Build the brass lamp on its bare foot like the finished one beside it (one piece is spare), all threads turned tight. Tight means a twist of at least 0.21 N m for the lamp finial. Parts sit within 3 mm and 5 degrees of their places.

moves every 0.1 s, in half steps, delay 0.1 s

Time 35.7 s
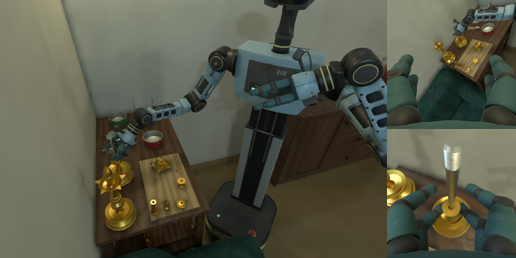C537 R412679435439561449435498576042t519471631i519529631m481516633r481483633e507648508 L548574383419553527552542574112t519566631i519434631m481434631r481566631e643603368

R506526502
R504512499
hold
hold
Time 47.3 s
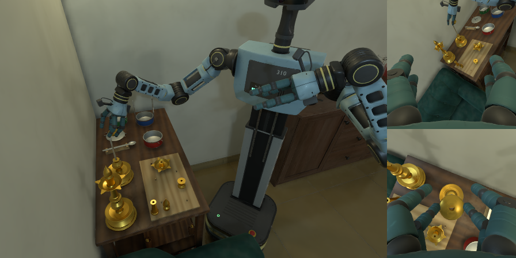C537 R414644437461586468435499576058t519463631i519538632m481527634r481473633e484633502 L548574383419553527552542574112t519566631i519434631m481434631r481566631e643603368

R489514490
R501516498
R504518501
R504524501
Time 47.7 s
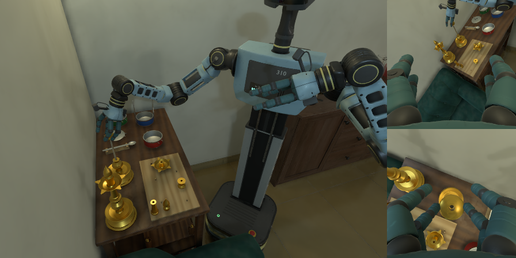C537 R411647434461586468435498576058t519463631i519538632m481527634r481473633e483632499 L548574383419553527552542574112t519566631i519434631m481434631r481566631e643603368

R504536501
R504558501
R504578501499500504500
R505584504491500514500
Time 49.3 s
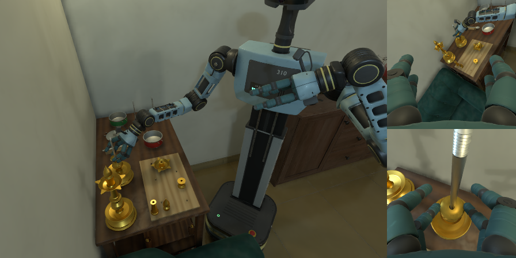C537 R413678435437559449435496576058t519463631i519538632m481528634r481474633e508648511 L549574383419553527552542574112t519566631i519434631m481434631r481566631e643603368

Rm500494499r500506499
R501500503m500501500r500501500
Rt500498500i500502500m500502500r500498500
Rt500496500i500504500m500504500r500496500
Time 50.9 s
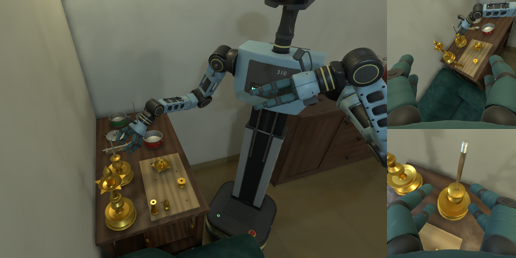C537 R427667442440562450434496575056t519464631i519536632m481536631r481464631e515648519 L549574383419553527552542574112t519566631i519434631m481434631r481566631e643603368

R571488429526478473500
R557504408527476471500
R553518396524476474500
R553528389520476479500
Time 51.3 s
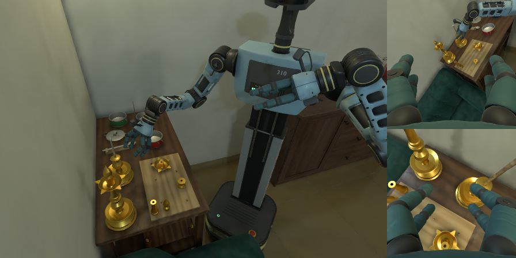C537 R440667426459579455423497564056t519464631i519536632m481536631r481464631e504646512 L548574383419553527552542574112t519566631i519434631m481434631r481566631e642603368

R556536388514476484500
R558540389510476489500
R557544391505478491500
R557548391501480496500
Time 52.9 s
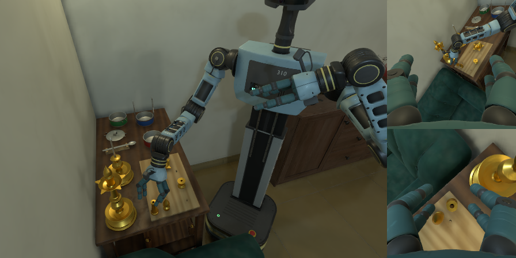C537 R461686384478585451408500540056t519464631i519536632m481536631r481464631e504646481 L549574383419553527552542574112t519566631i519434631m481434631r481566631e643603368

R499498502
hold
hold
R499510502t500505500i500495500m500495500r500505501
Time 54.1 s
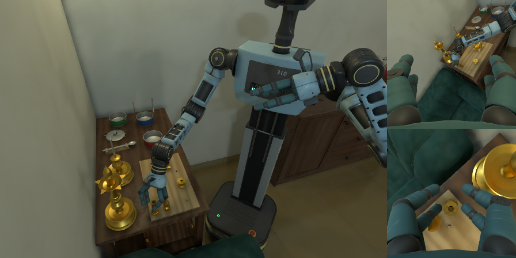C537 R461695384478585451408500540034t519475631i519524631m481525631r481475631e505647481 L549574383419553527552542574112t519566631i519434631m481434631r481566631e642603368

Rt500499500i500502500
Rm500501500
Rm500492500r500509500
Rm500490500r500510500
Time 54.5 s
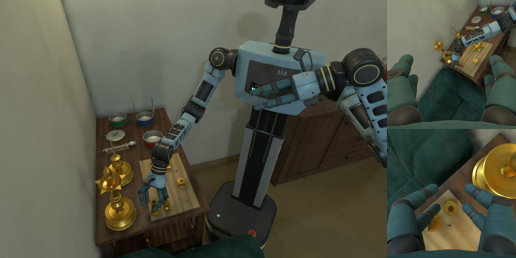C537 R461696384478585451408500540038t519473631i519527631m481525631r481474631e505647481 L549574383419553527552542574112t519566631i519434631m481434631r481566631e642603368

Rm500490500r500510500
Rm500490499r500511499
Rm500489498r500511498
Rm500489498r500512498
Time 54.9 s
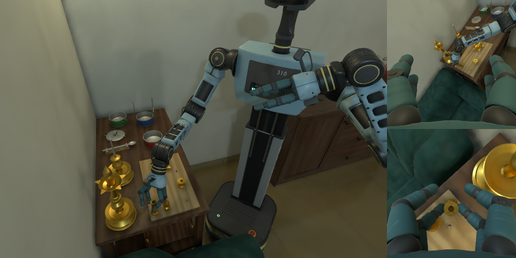C537 R461696384478585451408500540038t519473631i519527631m481515631r481484632e505647481 L549574383419553527552542574112t519566631i519434631m481434631r481566631e643603368

Rm500489498r500511497
Rm500488497
hold
hold
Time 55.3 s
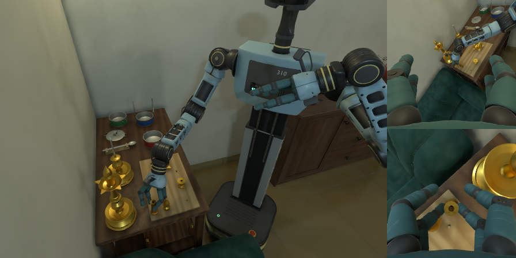C537 R461695384478585451408500540038t519473631i519527631m481514632r481485632e505647481 L549574383419553527552542574112t519566631i519434631m481434631r481566631e642603368

R501490503
R501478503
R499456504
R498436506
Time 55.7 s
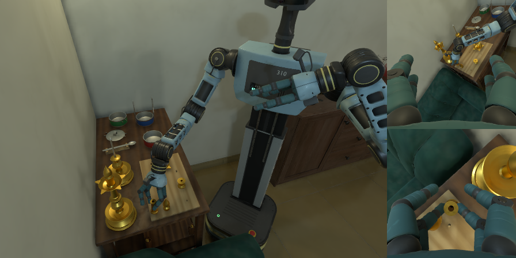C537 R461692384478585451408500540038t519473631i519527631m481514632r481484632e504647481 L549574382419553527552542574112t519566631i519434631m481434631r481566631e642603368

R492424510
R488424515
R489440513
R494460511
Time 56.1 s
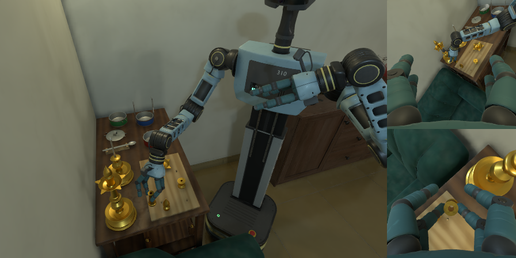C537 R459681386478584451408500540038t519473631i519527631m481514632r481484632e502646482 L549574383419553527552542574112t519566631i519434631m481434631r481566631e643603367

R495478507
hold
R501496503
hold
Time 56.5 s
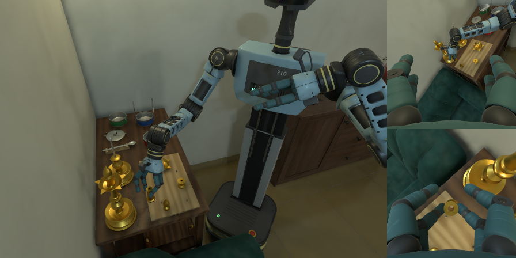C537 R458677387478584451408500540038t519473631i519527631m481514632r481484632e501645483 L549574383419553527552542574112t519566631i519434631m481434631r481566631e643603367

hold
hold
R499490510
R493482521500502500500
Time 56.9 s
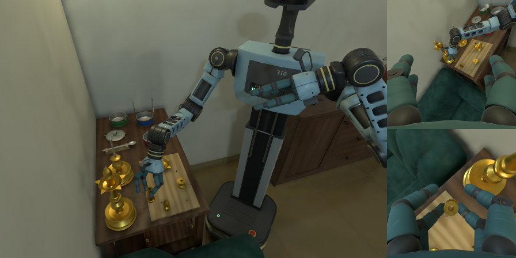C537 R458677387478585451408500540038t519473631i519527631m481514632r481484632e501645483 L549574383419553527552542574112t519566631i519434631m481434631r481566631e643603367

R481466542500506500500
R473454560500510500500
R462440578500514500500
R458434589500516500500e480492552
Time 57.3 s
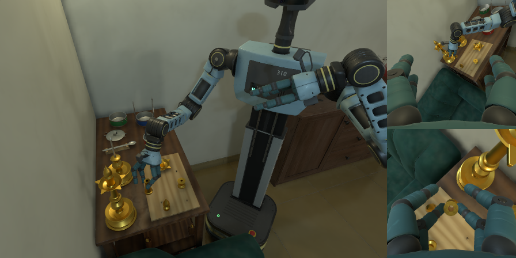C537 R455671394476584452410500544038t519473631i519527631m481514632r481484632e500645487 L549574383419553527552542574112t519566631i519434631m481434631r481566631e643603367

R456430595500516500500e477488553
R456428595500516500500e480486552
R456428595500516500500e482486547
R455428594500518500500
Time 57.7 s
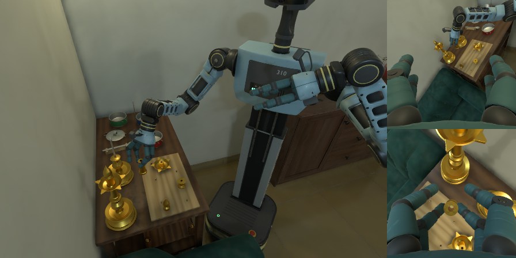C537 R447659411472584454415500553038t519473631i519527631m481514632r481484632e497644497 L549574383419553527552542574112t519566631i519434631m481434631r481566631e643603368

R456428595502518501500
R456428595502518501500
R455426594501516503500
R453426594500516500500
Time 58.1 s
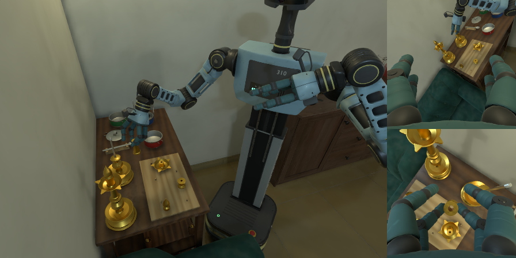C537 R437645430466584457422500562038t519473631i519527631m481514632r481484632e494641506 L549574383419553527552542574112t519566631i519434631m481434631r481566631e643603368

R444426587500518500500
R435430573500522500500
R426444538500522500500
R424458505499520502500
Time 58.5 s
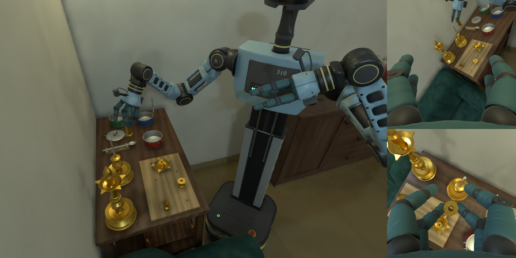C537 R428634442462583460428501570038t519473631i519527631m481514632r481484632e490637507 L549574383419553527552542574112t519566631i519434631m481434631r481566631e643603368

R439476485501514503500
R460488480501508503500
R483494488e486486493
R496496494499502502500
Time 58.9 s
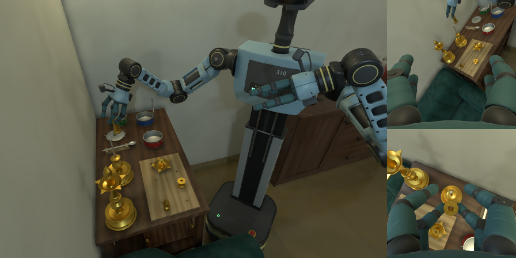C537 R417631440459584464434500575038t519473631i519527631m481514632r481484632e483631503 L548574383419553527552542574112t519566631i519434631m481434631r481566631e643603368

R502496501
hold
hold
hold
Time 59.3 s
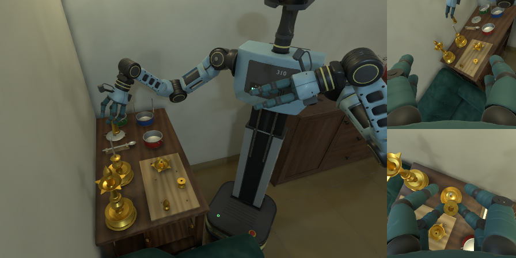C537 R416631440458583464434500576038t519473631i519527631m481514632r481484632e482631503 L548574383419553527552542574112t519566631i519434631m481434631r481566631e643603368

hold
R506496500
R506496500
hold
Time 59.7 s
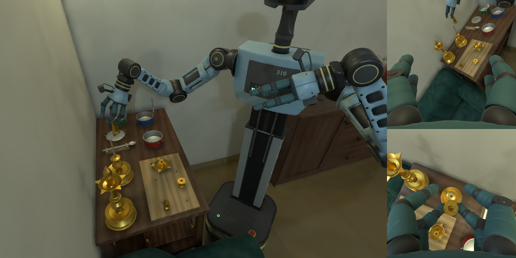C537 R417631439458583464434500576038t519473631i519527631m481514632r481484632e483631503 L548574383419553527552542574112t519566631i519434631m481434631r481566631e643603368

hold
R494498494498500499500
R486500485496500501500
R476504477493500502500
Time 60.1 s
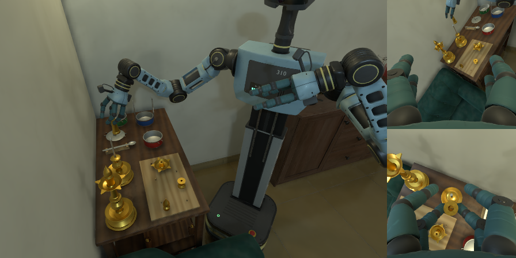C537 R415631438458583463434501576038t519473631i519527631m481514632r481484632e482631502 L548574383419553527552542574112t519566631i519434631m481434631r481566631e643603368

R474508476492500504500
R483510483
R494514494497500503500
R501516498
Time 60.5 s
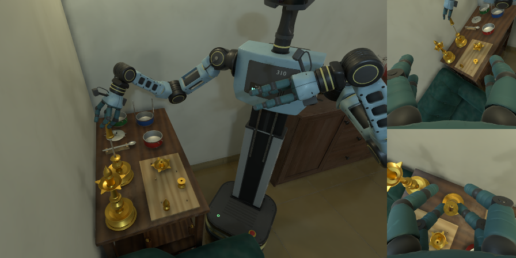C537 R411633435457581460434502576038t519473631i519527631m481514632r481484632e482630500 L548574383419553527552542574112t519566631i519434631m481434631r481566631e643603368

R504518501
R504524501
R504532501
R504552501
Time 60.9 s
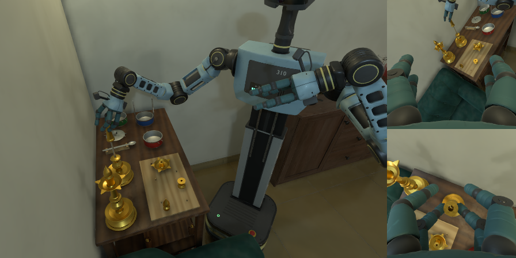C537 R411637434457581460434502575038t519473631i519527631m481514632r481484632e483632501 L548574383419553527552542574112t519566631i519434631m481434631r481566631e643603368

R504572501
R504586501
R504588501
R504578501
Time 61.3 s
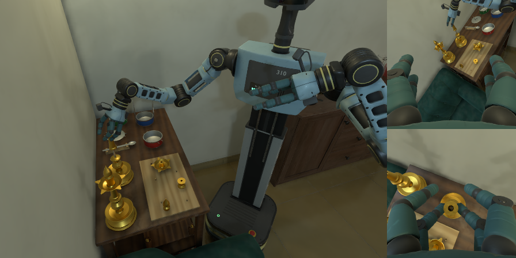C537 R411651434457581460434502575038t519473631i519527631m481514632r481485632e488636502 L548574383419553527552542574112t519566631i519434631m481434631r481566631e643603368

R504562501e516512508
R504542501
R504526501
hold
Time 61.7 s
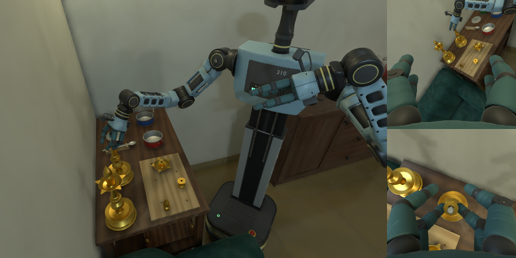C537 R411662435456581460434502576038t519473631i519527631m481513632r481485632e492640504 L548574383419553527552542574112t519566631i519434631m481434631r481566631e643603368

hold
hold
R504500501m500495498r500505498
Rm500499500r500499500
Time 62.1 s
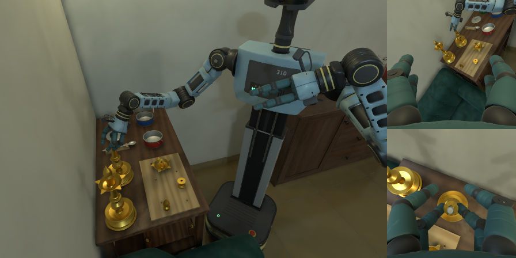C537 R411663435456581460434502576038t519473631i519527631m481513632r481485632e492640504 L548574383419553527552542574112t519566631i519434631m481434631r481566631e643603368

Rt500498500i500502500m500502500r500498500
Rt500495500i500505500m500504500r500496500
Rt500499500i500502500
Rt500502500i500498500
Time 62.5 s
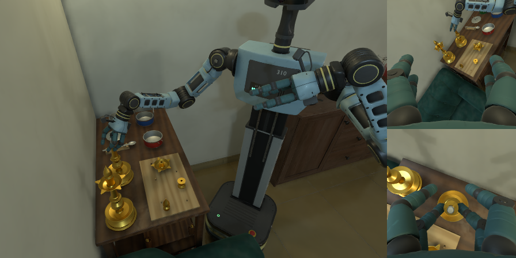C537 R411663435457581460434502575043t519470631i519530631m481516632r481482632e492640504 L549574383419553527552542574112t519566631i519434631m481434631r481566631e643603368

Rm500511499r500490499
Rm500510499r500492499
Rt500501500r500494499
Rt500501500m500503499r500498499
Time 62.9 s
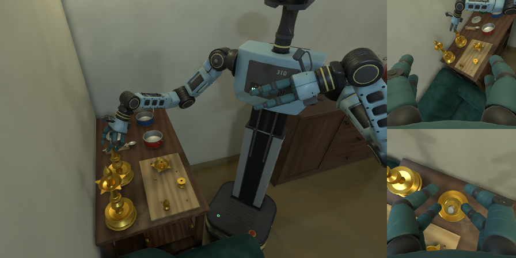C537 R411663435457581460434502575038t519473631i519527631m481525632r481474632e492640504 L549574383419553527552542574112t519566631i519434631m481434631r481566631e643603368

R505492504
R510482508
R526470517503500499500
R547460529506500494500r500501500
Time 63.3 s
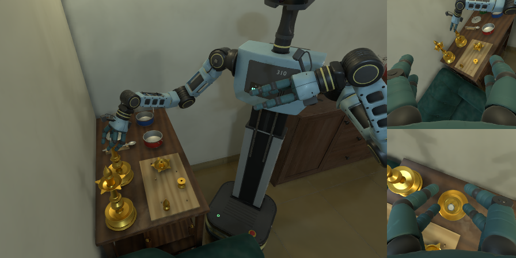C537 R412662435457581460434502575037t519473631i519527631m481527631r481473631e492640504 L548574383419553527552542574112t519566631i519434631m481434631r481566631e643603368

R568474536513500488500
R584504533520498479500
R591540530526498475500
R595564525526496475500
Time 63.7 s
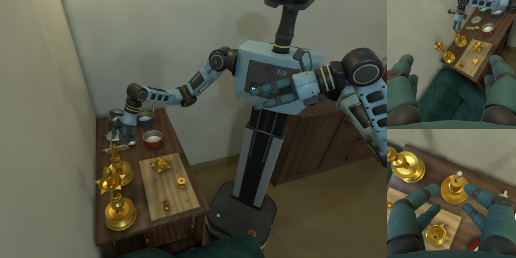C537 R425659441464587467434501575037t519473631i519527631m481527631r481474631e494641509 L549574383419553527552542574112t519566631i519434631m481434631r481566631e643603368

R596578523519496483500
R596586523510494491500e561524544
R595590525501494498500
R590590527494494504500
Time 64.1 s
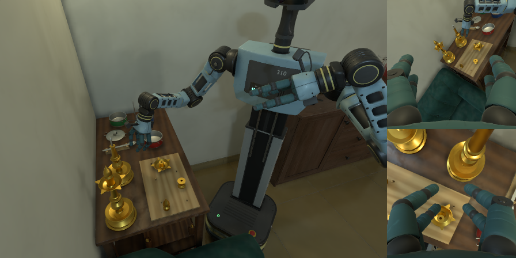C537 R441673445472593475432500573037t519473631i519527631m481527631r481474631e502644514 L548574383419553527552542574112t519566631i519434631m481434631r481566631e642603368

R586588526491494507500
R579584523490494511500
R566570519490494509500
R546550514491496507500
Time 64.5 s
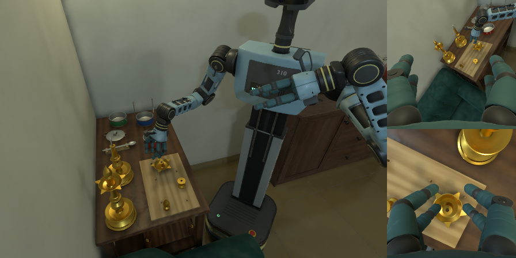C537 R456689449469590469429500571037t519473631i519527631m481527631r481474631e519647524 L549574383419553527552542574112t519566631i519434631m481434631r481566631e642603368

R527528507494496504500
R513512505
R506504502
hold
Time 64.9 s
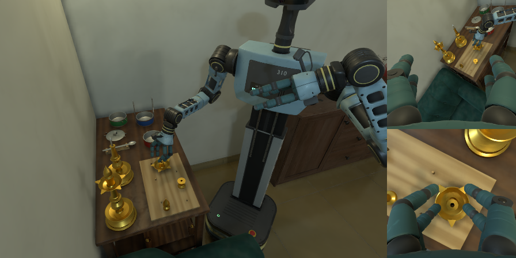C537 R461694450467588465428500569037t519473631i519527631m481527631r481474631e528647528 L549574383419553527552542574112t519566631i519434631m481434631r481566631e642603368

hold
hold
hold
hold
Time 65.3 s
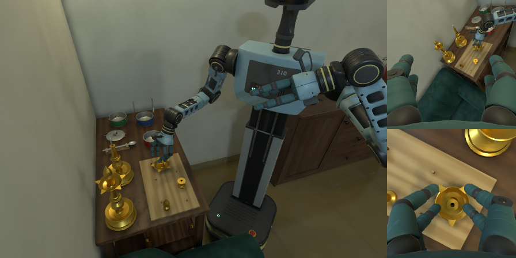C537 R461694450467588465428500569037t519473631i519527631m481527631r481474631e528647529 L549574383419553527552542574112t519566631i519434631m481434631r481566631e642603368

R499500504
hold
hold
hold
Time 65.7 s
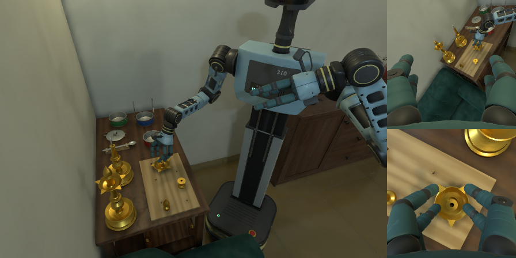C537 R461695450467588465428500569037t519473631i519527631m481527631r481474631e528646529 L549574383419553527552542574112t519566631i519434631m481434631r481566631e642603368

R500508500
R499520502
R499536502
R501546503e501502496
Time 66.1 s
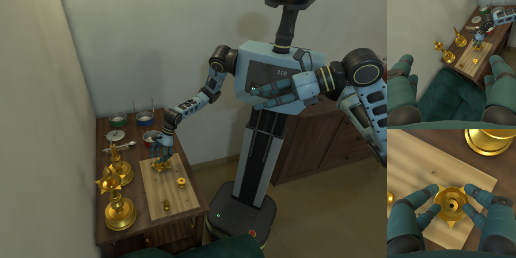C537 R461697450467588465428500569037t519473631i519527631m481527631r481474631e528647528 L549574383419553527552542574112t519566631i519434631m481434631r481566631e642603368

R502542501e499502496
R501530503
hold
R501504503
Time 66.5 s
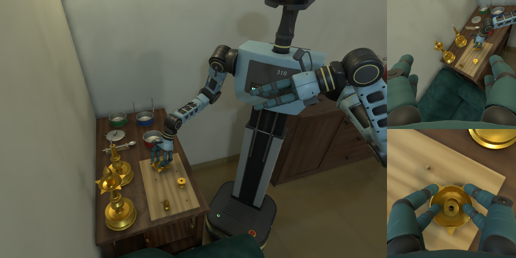C537 R461704450467588465428500569037t519473631i519527631m481527631r481474631e528647528 L549574383419553527552542574112t519566631i519434631m481434631r481566631e642603368

hold
R500500500
hold
hold
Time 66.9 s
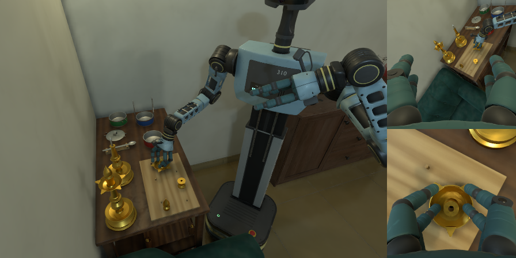C537 R461704450467588465428500569037t519473631i519527631m481527631r481474631e528647527 L549574383419553527552542574112t519566631i519434631m481434631r481566631e642603368

Rm500491500r500508500
Rr500510500
Rm500490500r500510500
Rm500490499r500510499
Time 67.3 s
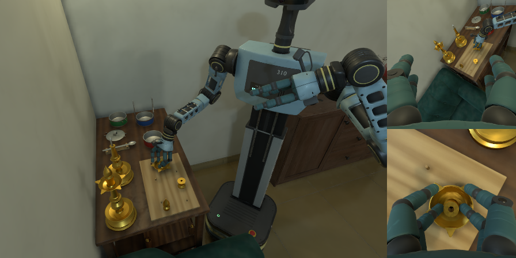C537 R461704450467588465428500569037t519473631i519527631m481520631r481480631e528647527 L549574383419553527552542574112t519566631i519434631m481434631r481566631e642603368

Rm500490499r500510499
Rm500490499r500511498
Rm500489498r500511498
hold
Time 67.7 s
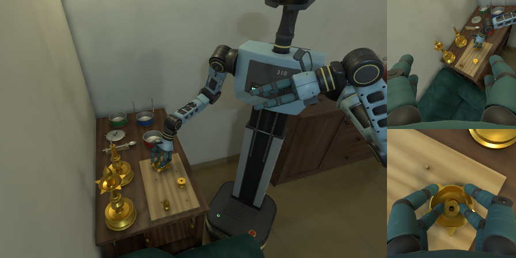C537 R461704450467588465428500569037t519473631i519527631m481518633r481482633e528647527 L549574383419553527552542574112t519566631i519434631m481434631r481566631e642603368

Rm500489497
hold
hold
R501492503
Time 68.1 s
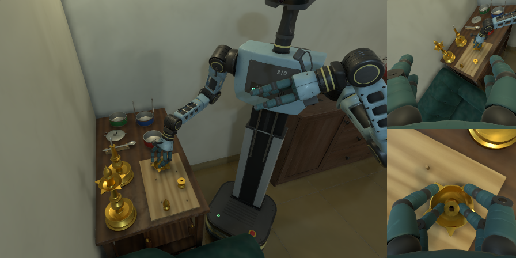C537 R461704450467588465428500569037t519473631i519527631m481518633r481482633e528647527 L549574383419553527552542574112t519566631i519434631m481434631r481566631e642603368

R501480503
R500458500
R496436499
R491424497
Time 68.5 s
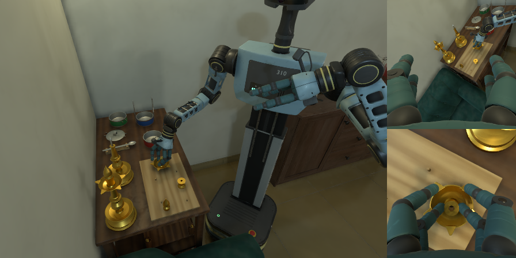C537 R460698450467588465428500569037t519473631i519527631m481518633r481482633e527647528 L548574383419553527552542574112t519566631i519434631m481434631r481566631e642603368

R486424497
R487440495
R489458496
hold
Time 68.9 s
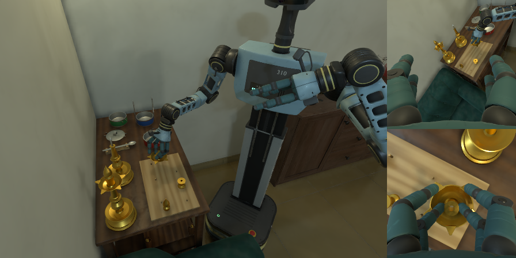C537 R458687449467588465428500569037t519473631i519527631m481518633r481482633e524646528 L549574383419553527552542574112t519566631i519434631m481434631r481566631e642603368

hold
hold
hold
R497486501
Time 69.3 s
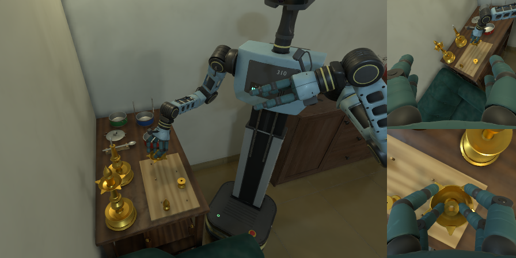C537 R457686449467588465428500569037t519473631i519527631m481518633r481482633e523646527 L549574383419553527552542574112t519566631i519434631m481434631r481566631e642603368

R491470501500502500500e480498497
R477444498e465496492
R466422499502504501500e450494485
R457402496503504499500e436492476
